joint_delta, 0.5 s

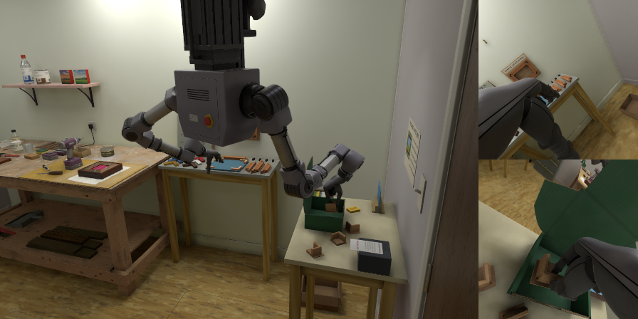R joints 14 8 92 37 -108 -97, 445 -257 124, 9 -14 -99, -25 96 -16, 0, tips 16 35 124, 21 55 126, 5 45 62, -12 43 55, -28 40 51. L joints -50 50 115 -31 -27 85, 319 430 173, 26 4 -97, -95 -17 -26, 96, tips 15 12 123, 26 -105 124, 5 -106 125, -16 -106 122, -40 -102 103. Torso joints 748. Base. Camera -806 -951 811, 65 68 -32, 71 -70 -4

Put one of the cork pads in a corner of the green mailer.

R493489422475585477499t502511497i499487495m500499501r500499501l500500500 L500500500500500499500t500500500i500500500m500500500 B500500500
